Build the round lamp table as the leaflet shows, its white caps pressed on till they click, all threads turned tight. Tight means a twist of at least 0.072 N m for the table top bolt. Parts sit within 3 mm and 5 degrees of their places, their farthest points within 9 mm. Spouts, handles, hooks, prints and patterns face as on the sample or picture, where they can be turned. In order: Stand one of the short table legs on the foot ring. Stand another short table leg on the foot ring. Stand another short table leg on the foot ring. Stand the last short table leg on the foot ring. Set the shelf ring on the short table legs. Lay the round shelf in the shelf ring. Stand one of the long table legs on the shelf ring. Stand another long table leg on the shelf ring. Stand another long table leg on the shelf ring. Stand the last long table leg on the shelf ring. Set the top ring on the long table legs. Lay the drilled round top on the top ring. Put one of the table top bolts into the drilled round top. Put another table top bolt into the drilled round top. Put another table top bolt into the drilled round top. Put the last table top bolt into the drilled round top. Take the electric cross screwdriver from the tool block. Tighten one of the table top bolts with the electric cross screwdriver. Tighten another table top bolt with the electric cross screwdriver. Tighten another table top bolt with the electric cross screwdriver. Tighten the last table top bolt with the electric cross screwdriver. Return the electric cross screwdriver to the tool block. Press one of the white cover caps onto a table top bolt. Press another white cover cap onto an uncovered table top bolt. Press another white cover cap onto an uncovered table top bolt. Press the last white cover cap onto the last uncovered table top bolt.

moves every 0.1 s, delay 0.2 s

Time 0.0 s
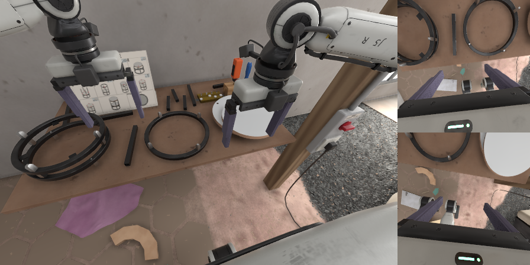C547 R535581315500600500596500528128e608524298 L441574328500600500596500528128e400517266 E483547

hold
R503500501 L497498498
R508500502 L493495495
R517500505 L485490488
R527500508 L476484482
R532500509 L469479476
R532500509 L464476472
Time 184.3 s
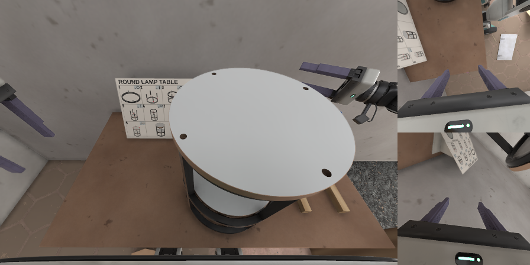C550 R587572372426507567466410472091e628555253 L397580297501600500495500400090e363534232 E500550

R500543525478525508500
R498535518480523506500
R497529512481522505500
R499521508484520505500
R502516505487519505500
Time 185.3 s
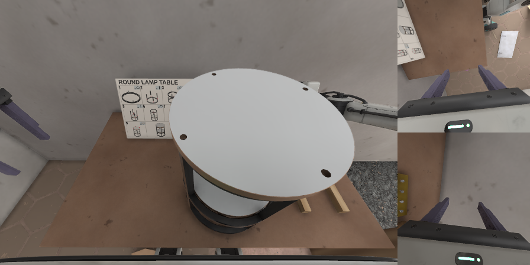C550 R591604388492550586508414550091e622536269 L395581297500600499495499400090e363534232 E500550

R519514490486532515500
R516515488486531517500
R513516487486530519500
R508517486487530521500e488501512
R502520484487529522500e489503510
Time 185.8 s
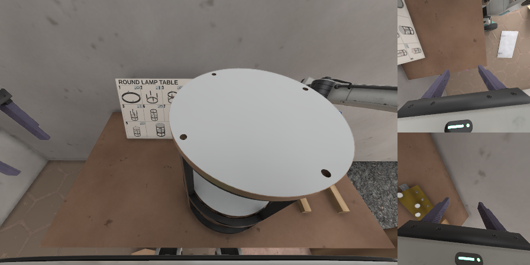C550 R600611383520573565561439550091e615532276 L395581297500600499495499400090e363534232 E500550

R498520484487527523500e490508510
R493522484487526523500e491511508
R489524485488523522460e490514509
R490531489491518518460
R492537493494513513460
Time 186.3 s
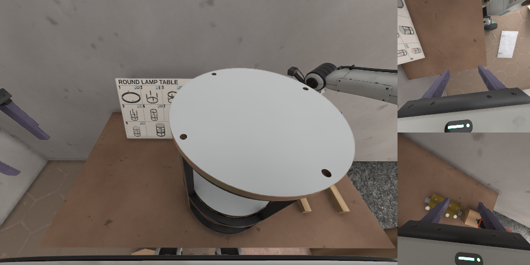C550 R599622375511593536597482518091e610537281 L395581297500600499495499400090e363534232 E500550

R495541496497507507460
R497539499499503503462
R500532499
R500522500
R500513500
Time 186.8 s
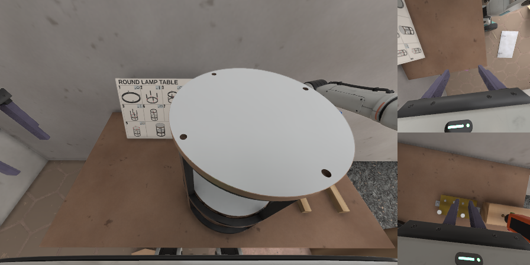C550 R596642372499596527600500501020e604549284 L395581297500600499495499400090e363534232 E500550

R500506500
R501502500
hold
hold
hold
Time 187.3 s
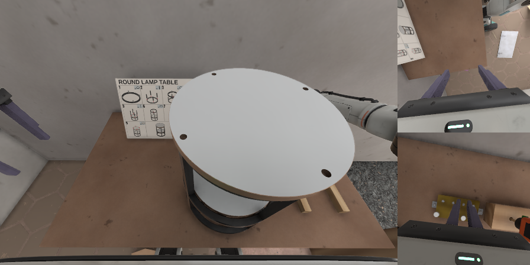C550 R597647372500596527600500501020e603552285 L395581297500600499495499400090e363534232 E500550

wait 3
R500503501
R500506501
R499508500
R500508500
R500507500
R500504500500500500480
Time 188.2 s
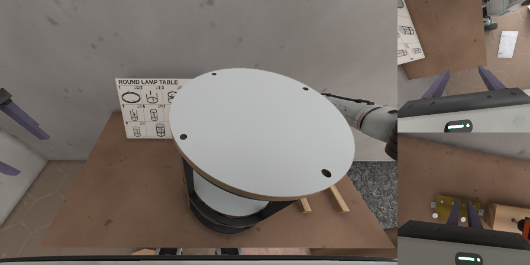C550 R597650372500596527600500501020e601554285 L395581297500600499495499400090e363534232 E500550

R500502500
hold
hold
hold
hold
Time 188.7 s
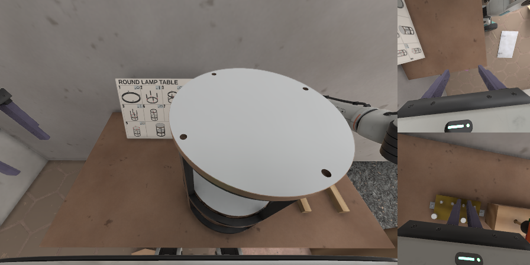C550 R596651372500596527600500501008e600555285 L395581297500600499495499400090e363534232 E500550

R500499500
R500497500
R500493500
R500485500e507487498
R499476499e510480498
R495466498
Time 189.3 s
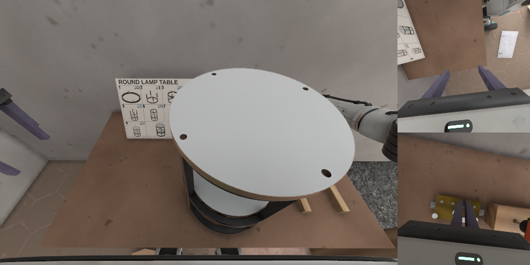C550 R596649372500596527600500501008e602552285 L395581297500600499495499400090e363534232 E500550

R491459496
R486453494
R482450493
R479448492e509471494 Le500501500
R478448492e505471495
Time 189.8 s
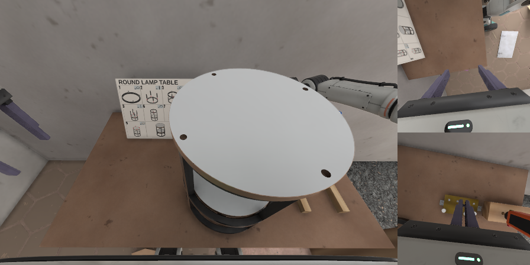C550 R592628370500596528600500501008e610538281 L395581297500600499495499400090e363534232 E500550

R476449491e503474495
R476450491e501477496
R475450491e499476496
R473450491
R472451491500500500500
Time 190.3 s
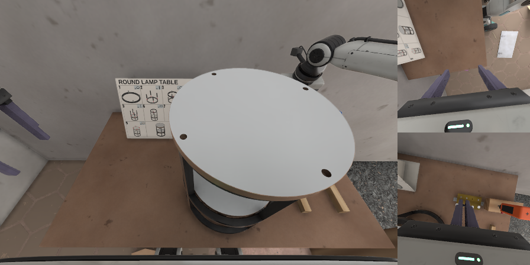C550 R579600365500596528600500501008e611524279 L395581297500600499495499400090e363534233 E500550

R471452490
R470453490e489477501
R469453490e486476502
R468454489e484478503
R467455489e482478503
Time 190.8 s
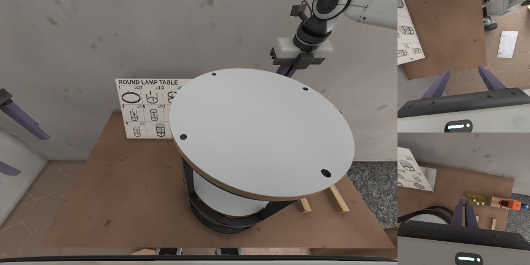C550 R563573360500596528600500501008e606511280 L395581297500600499495499400090e363534233 E500550

R466456489e479477503
R465457488e477477502
R463459486e475478502
R462462485e474479501
R459467483e473480500
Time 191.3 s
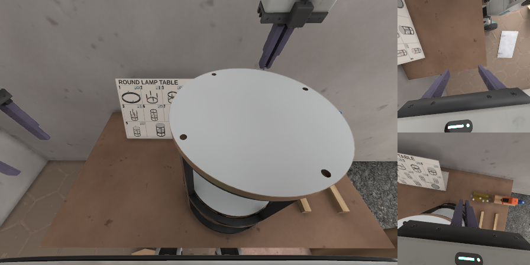C550 R545548353500596528600500501008e594499281 L395581297500600499495499400090e363534232 E500550

R456473481
R454483479
R455493477
R462505479
R471513484e488498501
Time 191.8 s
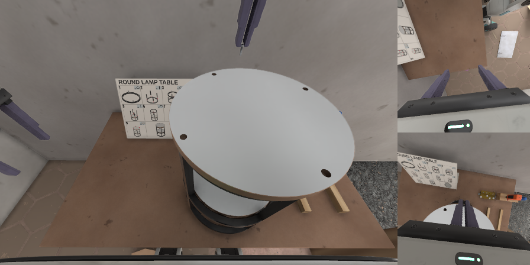C550 R521534343500596528600499501008e579491282 L395581297500600499495499400090e363534233 E500550

R482516490
R492514495
R498510498
R500506500
hold
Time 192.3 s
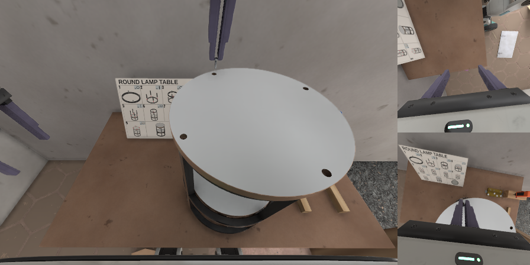C550 R510540337500596528600500501008e575491283 L395581297500600499495499400090e363534233 E500550

hold
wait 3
R500501501499500501500
R500503501498500502500
R500505501498500502500
R500507500499500502500
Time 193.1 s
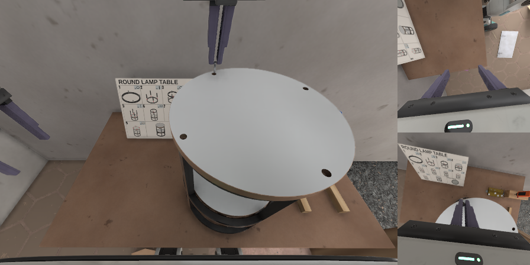C550 R510542337499596527600501501008e576492284 L395581297500600499495499400090e363534233 E500550

R500508500
R500508500
R500508500
R500507500
R500505500
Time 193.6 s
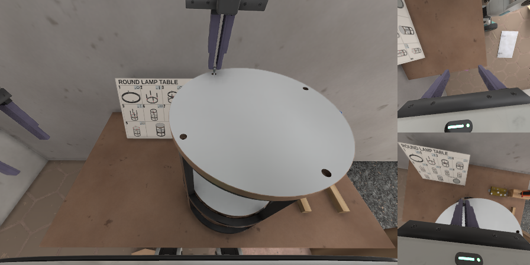C550 R510546337497597525600503501008e578494285 L395581297500600499495499400090e363534232 E500550

R500504500
hold
hold
hold
hold
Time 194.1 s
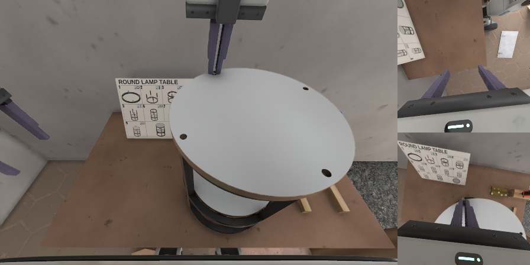C550 R510548337497597525600503501008e578495285 L395581297500600499495499400090e363534233 E500550

R500500500500500500512
hold
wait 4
R500499500
R500496500
R500492500
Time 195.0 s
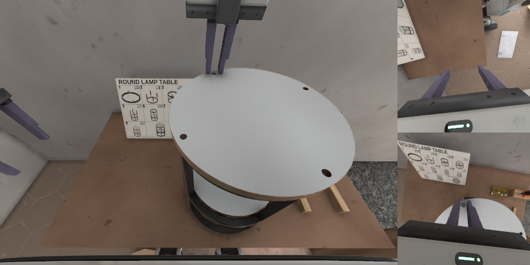C550 R510548337497597525600503501020e578495285 L395581297500600499495499400090e363534233 E500550

R502486501
R505480502
R516478506500501499500e503491494
R527481510500503499500e510493493
R540490515500505500500e519500494
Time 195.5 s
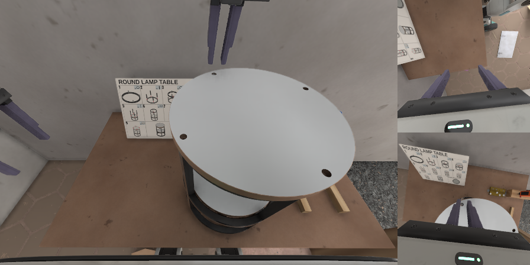C550 R513540338497597525600503501020e578492284 L395581297500600499495499400090e363534232 E500550

R549501518500505500500e526507495
R552513519500505499500e529512496
R550522518500505499500e529515496
R547530517500505499500e528517496
R545535517500505499500e526519497
